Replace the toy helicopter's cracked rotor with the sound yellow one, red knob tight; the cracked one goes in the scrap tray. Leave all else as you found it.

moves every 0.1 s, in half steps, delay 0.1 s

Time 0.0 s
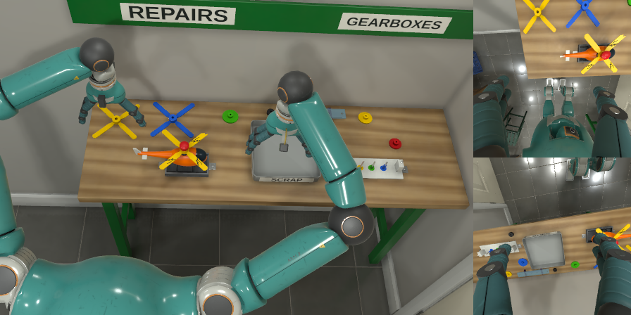C559 R545762413500600500400500509126t500425646i512574647m488574647e575738356 L440768436500600500600500492126t500575645i512426647m488426647e377731402

hold
B504500503
B516501509
B531502517
B544504525
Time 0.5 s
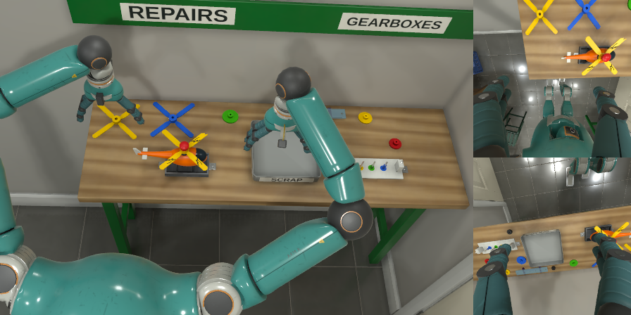C559 R543761418499600501400499508126t500425646i512574647m488574647e575738360 L438767439500600500600500493126t500575645i512426647m488426647e376731404

B552505530
B556505532
B556505532
B551504529
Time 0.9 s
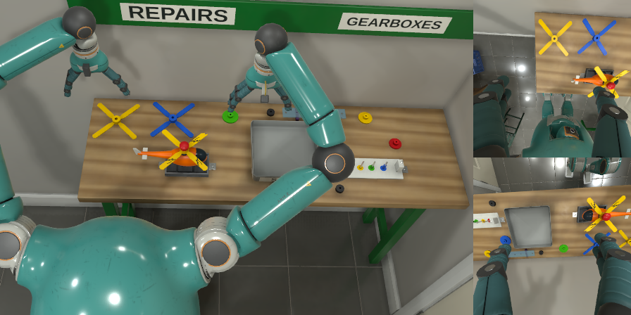C559 R532762451500600500400500498126t500425646i512574647m488574647e570738392 L425768462500600500600500503126t500575645i512426647m488426647e368731419

B542503524
B529503517
B513502508
hold
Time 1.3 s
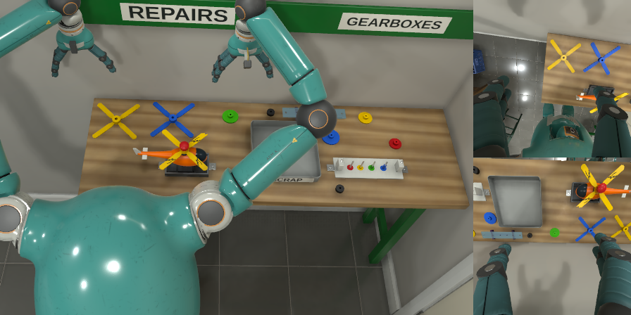C559 R522762474500600500400500492126t500425646i512574647m488574647e563738420 L415769477500600499600500509126t500575645i512426647m488426647e360731431

hold
hold
hold
hold
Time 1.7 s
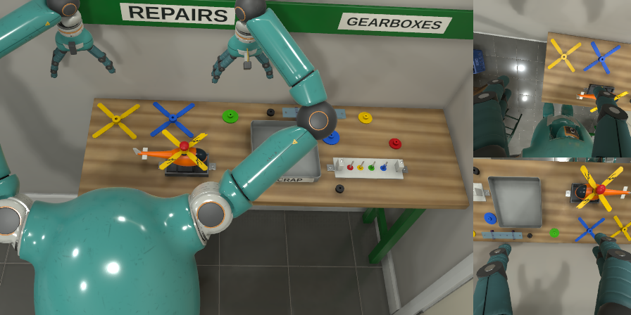C559 R523762472499600500400499492126t500425646i512574647m488574647e562738420 L415768476500600500600500509126t500575645i512426647m488426647e359731431

hold
hold
hold
R514520498t500501500i500499500m500499500 L519506492500514500500t500498500i500502500m500502500
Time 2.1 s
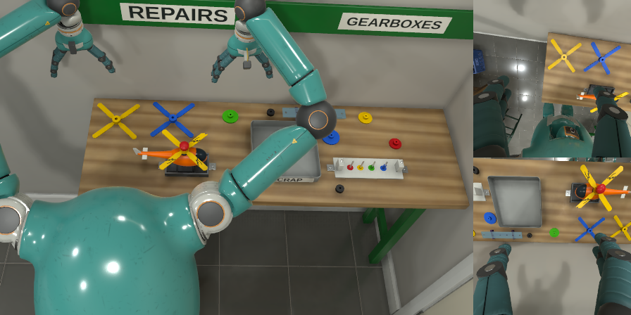C559 R523762472500600500400500492126t500425646i512574647m488574647e562738421 L415768476500600500600500509126t500575645i512426647m488426647e359731431

R532542494t500510500i500490500m500490500e529536488 L541512481500528500500t500490500i500510500m500510500
R543554492t500512500i500488500m500488500e535548486 L561516473500534500500t500488500i500512500m500512500
R546558493t500511499i500489499m500489499 L571518466500534500500t500489500i500511500m500511500
R546556493t500508499i500490499m500490499 L576522462500534500500t500492500i500511500m500511500
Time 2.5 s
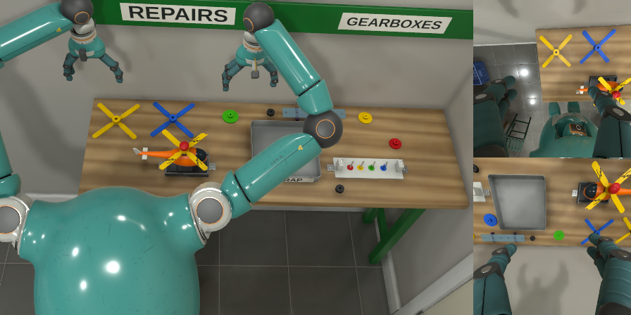C559 R530771471500600500400500492110t500436646i512563647m488563647e567745418 L425771472500600500599500489110t500564646i512437647m488437647e363731433

R546554493t500506500i500489500m500489500 L578522463500534500500t500494500i500511500m500511500
R552552490t500506500i500488500m500488500 L578522463500534500500t500495500i500511500m500511500
R555544490t500506500i500488500m500488500 L577522464499534498500t500494500i500511500m500511500e552500511
R556532489t500507500i500488500m500488500 L578522463499534498500t500493500i500511500m500511500
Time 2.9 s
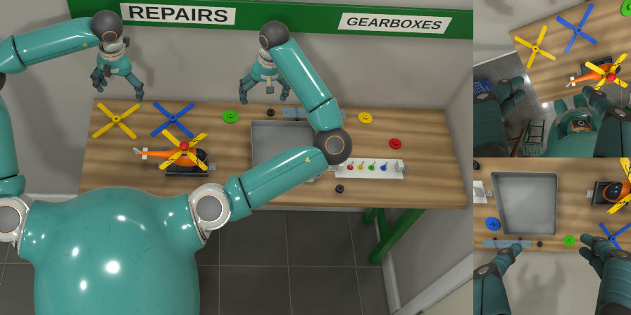C559 R541783469500600500400500492089t500444646i512549647m488549647e574752411 L442776463499600500593501463089t500556646i512450647m488450647e373732437

R553520492t500508500i500488500m500488500 L578520463500532500500t500492500i500511500m500511500
R533510496t500509500i500488500m500488500 L578522463500532500500t500491500i500512500m500512500
Rt500509500i500488500m500488500 L578522463502534499500t500491500i500512500m500512500
Rt500509500i500488500m500488500 L577522464500534497500t500491500i500511500m500511500
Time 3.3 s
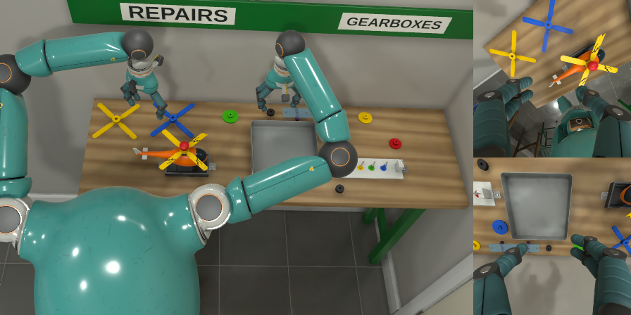C559 R550787468500600500400500492065t500454646i512535647m488535647e578756405 L460781455499600500581501441066t500547646i512464647m488464647e386733439

Rt500509500i500495500m500495500 L577522464499532498500t500492500i500505500m500505500e567508499
Rt500512500i500495500m500495500 L575530465500534500500t500489500i500504500m500504500e568510497
Rt500512500 L571538466502534499500t500488500e564516498
Rt500502500 L558546472500532500500t500493498i500508498m500508498
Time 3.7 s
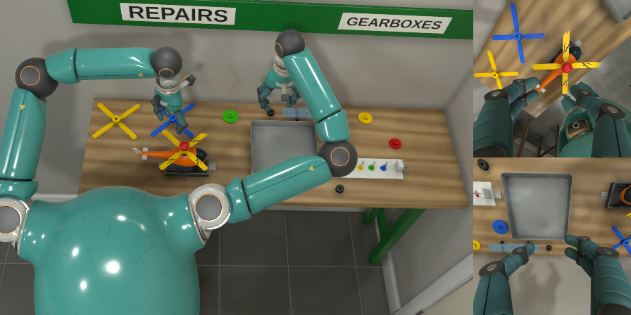C559 R549786468500600500400500492044t500466646i512527647m488527647e578756405 L477787447499600500562500422046t500535646i512471647m488471647e401735439

R500500500t500511497i500490497m500490497 L541552481500530500500t500497499i500501499m500501499
Rt500503500i500499500m500499500 L524548491500522497500t500498500i500499500m500499500
Rt500512497i500493498m500493498 L510538497500512497500
Rt500500501i500504501m500504501 L502520499
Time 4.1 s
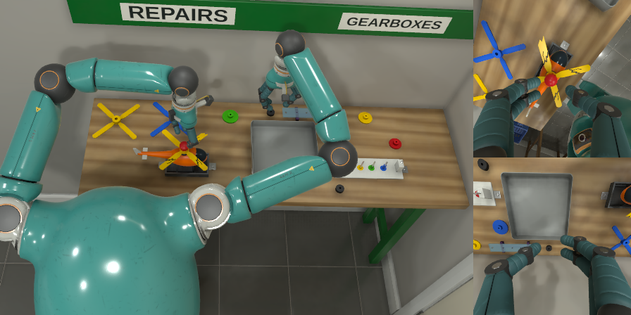C559 R549787468500600500400500492030t500474645i512521646m488521646e578756405 L485797444500600500546500411038t500529645i512474646m488474646e410741441

Ri500504501m500504501
L500500500500500500500
hold
hold
L496510501500542500500
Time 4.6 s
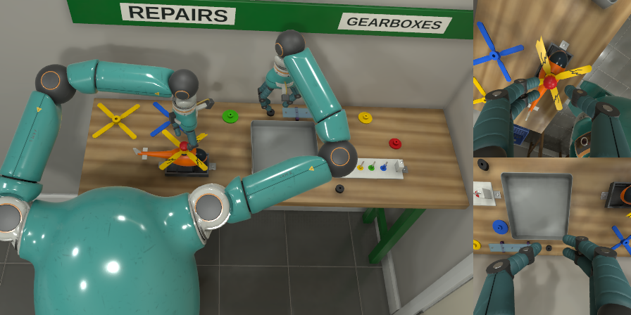C559 R549786468500600500400500492033t500475645i512524646m488524646e578756405 L485799444500600500545500411038t500528646i512473647m488473647e410742441

L493522501500586500500
L491528502501600502500
L493528501501600502500e496530514
L497524500500600500500e499526511
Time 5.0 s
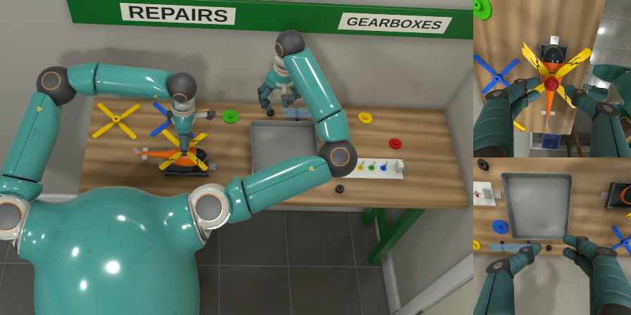C559 R549787468500600500400500492033t500474645i512525646m488525646e578756405 L484803444500600500496500400038t500528646i512473647m488473647e409747444

L500518500500602500500e499528511
L500514500500602500500e498526510
L500512500500594500500
L500508500500558500500
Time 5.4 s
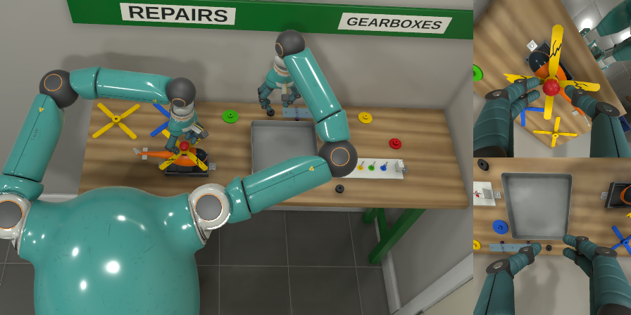C559 R549786468500600500400500492033t500474645i512525646m488525646e578756405 L483807444500600500428500431038t500528646i512473647m488473647e408753447

L500502500501520502500
hold
L500500500500500500500
hold
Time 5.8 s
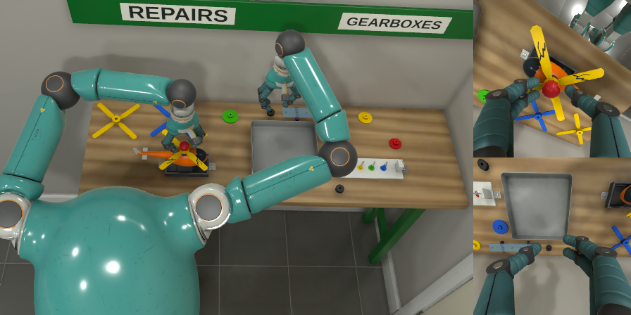C559 R549786468500600500400500492033t500474645i512525646m488525646e578756405 L483808444500600500412500452038t500528646i512473647m488473647e409755447

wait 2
Lt500491500i500508500m500508500
Lt500488500i500512500m500512500
L499500498t500487500i500512500m500512500
Lt500496499i500503499m500503499
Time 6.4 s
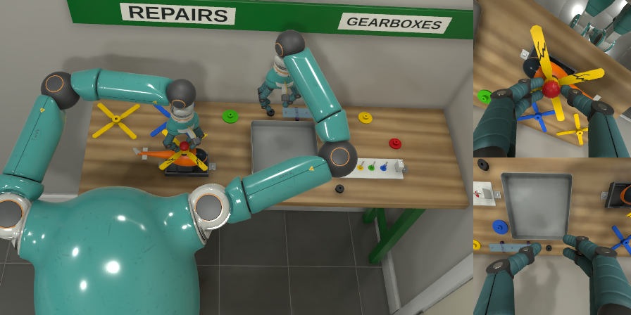C559 R549786468500600500400500492033t500474645i512525646m488525646e578756405 L483808444500600500412500452022t500520646i512481647m488481647e409755447

L499500498500498500500t500487494i500509496m500509496
Lt500477488i500518492m500518492
L500502500t500472484i500522490m500522490
L501502502500498500500t500474485m500521491
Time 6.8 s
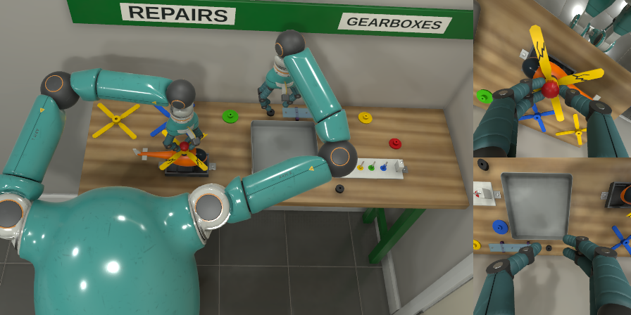C559 R549787468500600500400500492033t500474645i512525646m488525646e578756405 L483808443500600500413500451017t500517645i512482646m488483646e408755447

L500502500500488500500t500473486i500524490m500522491
L502500499500474500500
L502500499500464500500
L500500500500460500500
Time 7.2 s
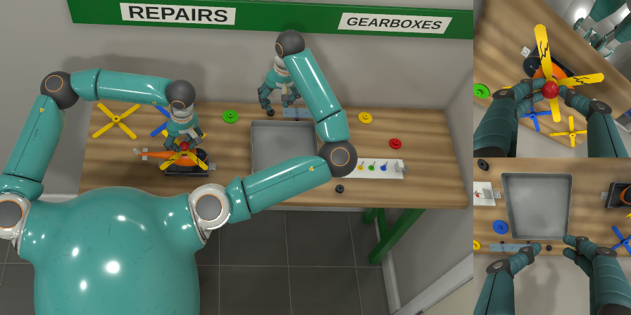C559 R549786468500600500400500492033t500474645i512525646m488525646e578756405 L483808443500600500420500440017t500516644i512483646m488482646e408755447

L498502501500462500500i500521491m500523490
L498502501500468500500
L498500501498482501500
hold
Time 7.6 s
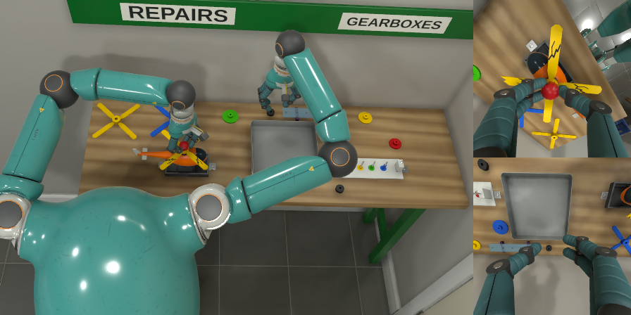C559 R549786467500600500400500492033t500474645i512525646m488525646e578756405 L483808443500600500437500422016t500516644i512484646m488482646e408754447

L500502500500498500500
L500502500
hold
L498500501500492500500
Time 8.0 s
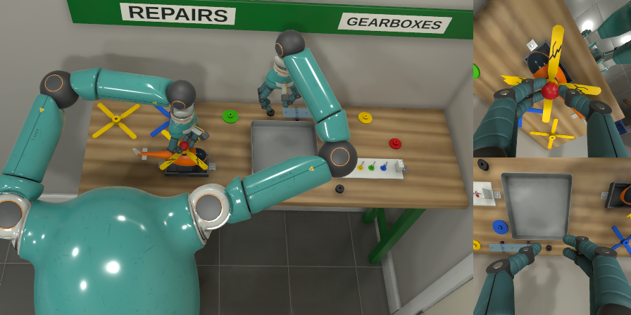C559 R549786468500600500400500492033t500474645i512525646m488525646e578756405 L483808443500600500438500422016t500516644i512484646m488482646e409754447

L500500500500454500500
L500498500498412501500e501478492
L503498500497392500500
L503498500499390498500t500475488i500519492m500522491
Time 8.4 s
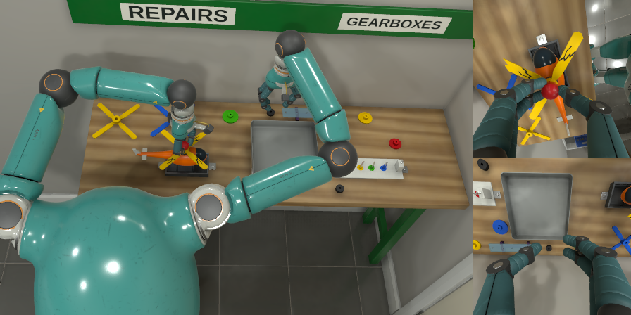C559 R549786468500600500400500492033t500474645i512525646m488525646e578756405 L483808443500600500477500403016t500516644i512484646m488482646e409751446

L503500500500390500500t500481492i500514495m500518493
L501498502500390500500e504470486
L501498502500390500500
L500498503500392500500m500517493
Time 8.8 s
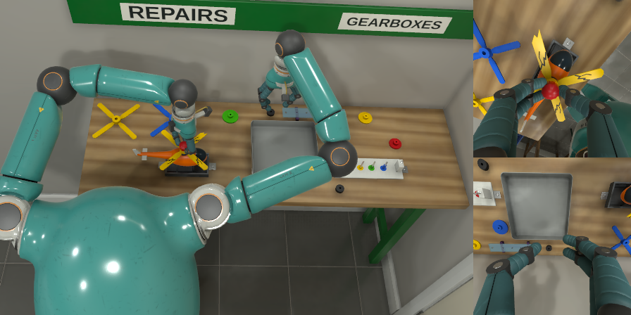C559 R549786468500600500400500492033t500474645i512525646m488525646e578756405 L484808444500600500557500418017t500517645i512484646m488482646e409746444

L500500503500390500500
L501500502499390498500e500470484
L498498501500390500500
L498498501500390500500e501482489
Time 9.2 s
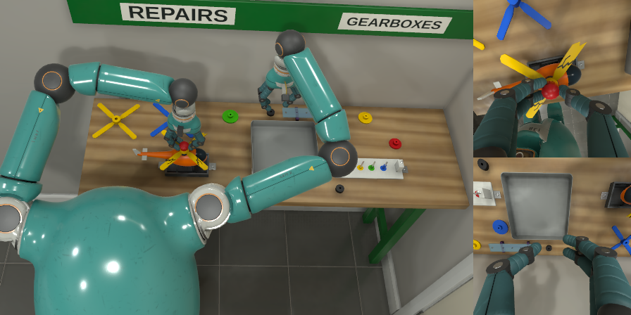C559 R549786468500600500400500492033t500474645i512525646m488525646e578756405 L484808444500600500599500487017t500517645i512484646m488482646e410741441

L498500501500392500500e499494496
L498500501500390500500e497498500
L498498501500390500500e499496498
L497498500500390500500e497502503
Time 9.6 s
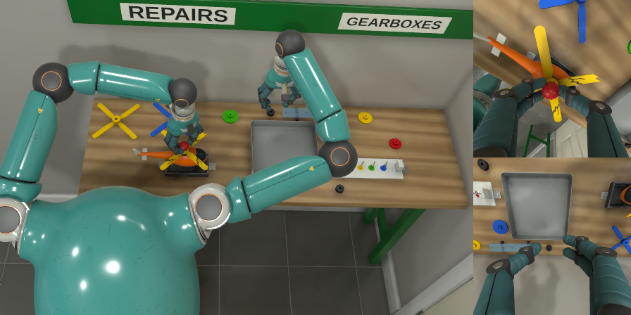C559 R549786468500600500400500492033t500474645i512525646m488525646e578756405 L484808444500600500577500564017t500517645i512484646m488482646e410738439

L497498500500390500500t500479490i500515494m500518493
L497500500500390500500e497498500
L499500498500392500500t500477489i500516493m500519492e497500500
L499500498500392500500e496502501
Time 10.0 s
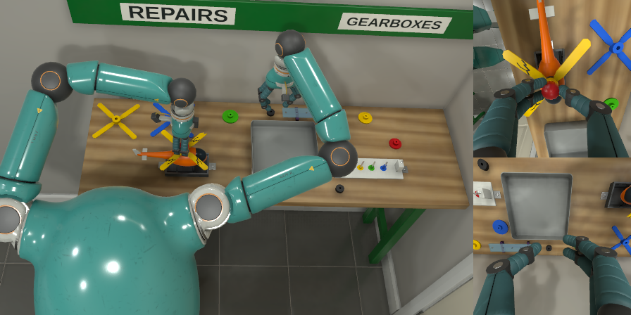C559 R549787468500600500400500492033t500474645i512525646m488525646e578756405 L483808444500600500504500600017t500517645i512484646m488482646e409737439

L499498498500390500500e498502501
L499498498500390500500e497498500
L499498498500390500500
L500498497500398500500
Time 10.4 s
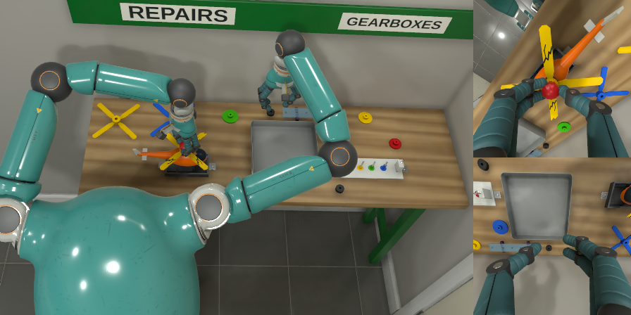C559 R549786468500600500400500492033t500474645i512525646m488525646e578756405 L483808444500600500429500571017t500517645i512484646m488482646e409738439

L499498498500436500500
hold
hold
L500500500500500500500
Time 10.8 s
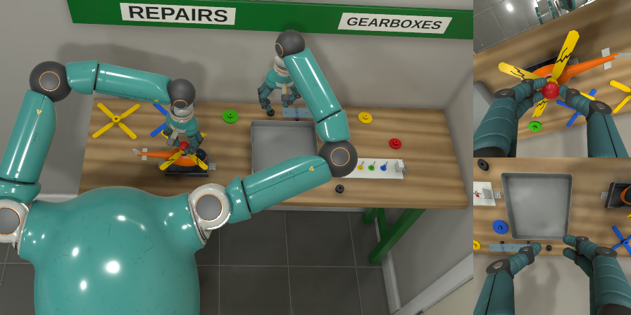C559 R549787468500600500400500492033t500474645i512525646m488525646e578756405 L483808444500600500408500539017t500517645i512484646m488482646e410734437

hold
Lt500483493i500512496m500515495
L500498500t500494498i500504499m500505499
L500498500500502500500t500501500i500499500m500499500
L500500500500504500500t500502500i500498500m500498500
L500500500500514500500t500503500i500497500m500497500
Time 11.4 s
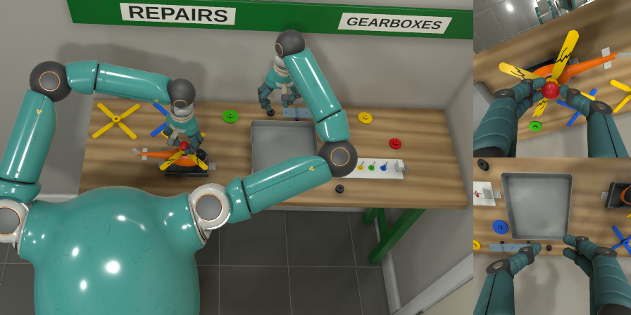C559 R549787468500600500400500492033t500474645i512525646m488525646e578756405 L483808444500600500408500539020t500519645i512482646m488480647e410734437

L500500500500552500500t500504500i500497500m500496500
L500500503500592500500t500506500i500494500m500495500
L501500504500608500500m500497500
L501500504500610500500
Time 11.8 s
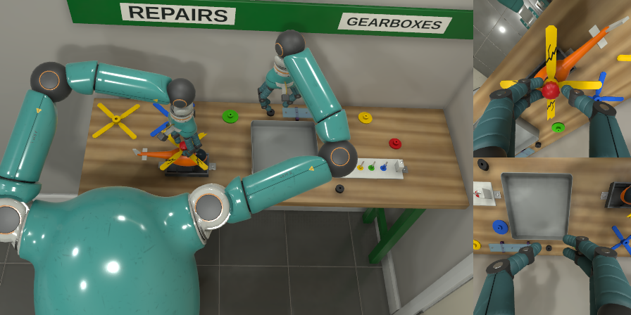C559 R549786468500600500400500492033t500474645i512525646m488525646e578756405 L483808444500600500437500578030t500524645i512477646m488476647e409737439

L501500502500612500500
L503500500501612502500
L503500500503612500500
L503500500500612500500
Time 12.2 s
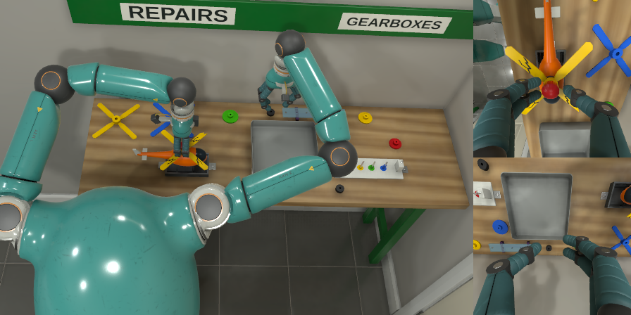C559 R549786468500600500400500492033t500474645i512525646m488525646e578756405 L483808445500600500517500599034t500526645i512475646m488475647e409744443

L500500500500610500500
L502500499500610500500
L502500499500612500500e502516506
L502500499500612500500
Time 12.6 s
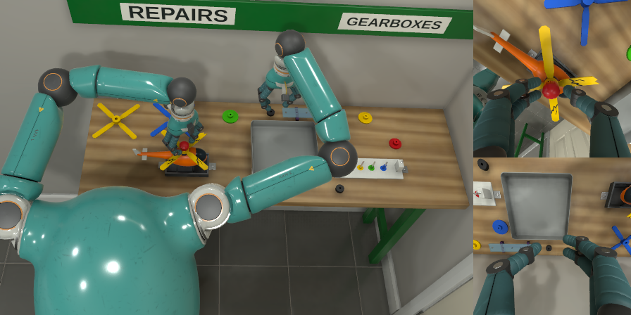C559 R549786468500600500400500492033t500474645i512525646m488525646e578756405 L484807444500600500585500553034t500526645i512475646m488475647e409750445

L502500499503612500500
L502500499503612500500
L500502497500612500500
L500500497500612500500
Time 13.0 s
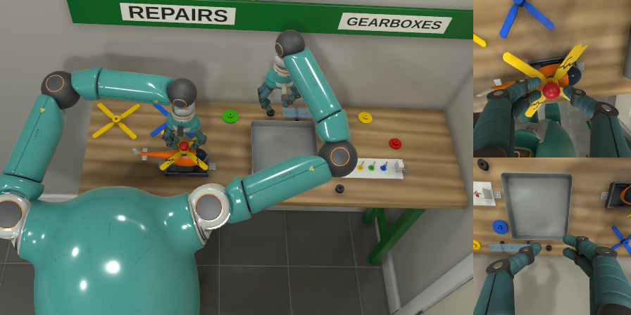C559 R549786468500600500400500492033t500474645i512525646m488525646e578756405 L484807444500600500596500471034t500526645i512475646m488475647e409754447

L499500498501612502500
L499500498501612502500
L499500498500612500500
L499500498500612500500
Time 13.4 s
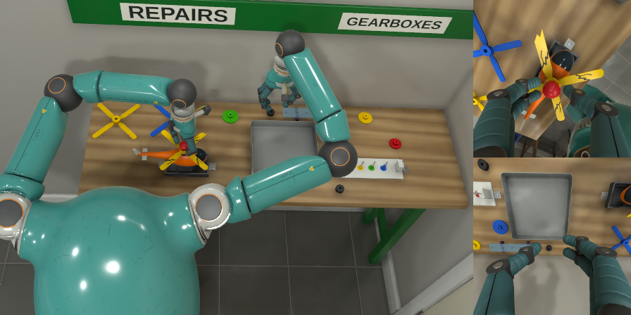C559 R549786468500600500400500492033t500474645i512525646m488525646e578756405 L484808444500600500541500409034t500526645i512475646m488475647e410758448

L499500498500612500500
L499502498501612502500
L497500500501612502500
L497500500500606500500
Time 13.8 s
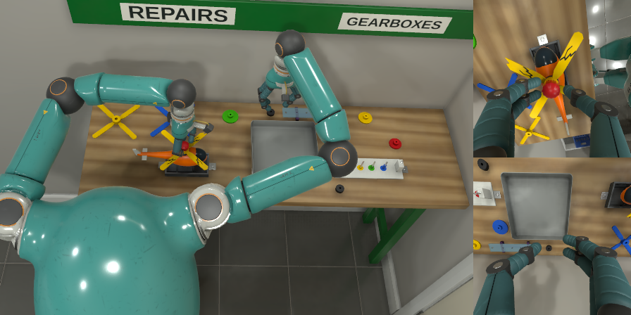C559 R549786468500600500400500492033t500474645i512525646m488525646e578756405 L483808443500600500459500409034t500526645i512475646m488475647e410762449

L498500501500582500500e497496500
L498500501500552500500e495478497
L500498500500526500500
L500500500
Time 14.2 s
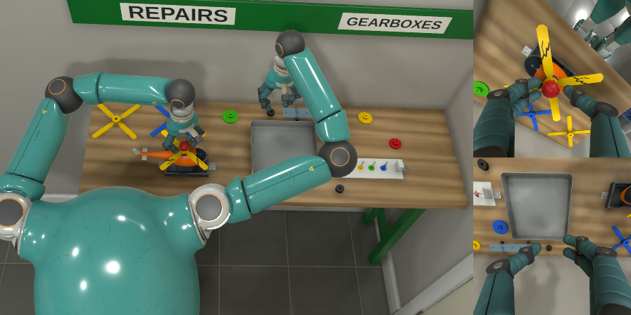C559 R549787468500600500400500492033t500474645i512525646m488525646e578756406 L483808444500600500418500443034t500526645i512475646m488475647e409762449

hold
hold
Lt500496500i500504500m500504500
Lt500488500i500512500m500512500
Lm500512500
